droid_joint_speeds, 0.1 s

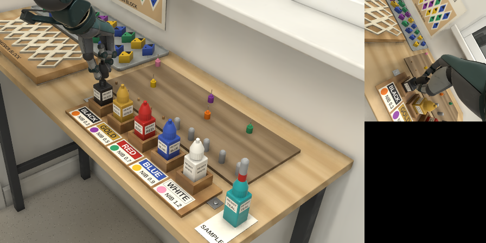R joints -19 47 116 -20 -13, 552 181 110, 6 -12 -99, 87 50 -1, 11, tips 15 29 124, 16 65 125, 7 45 64. Torso joints 757. Camera 208 -632 606, 46 67 -58, 84 -53 6

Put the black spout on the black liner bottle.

[-0.01, 0.10, -0.01, -0.12, 0.06, 1.00, 0.000, 0.000, 0.000, 0.000, 0.000, 0.000, 0.000, 0.000, 0.000, 0.000]
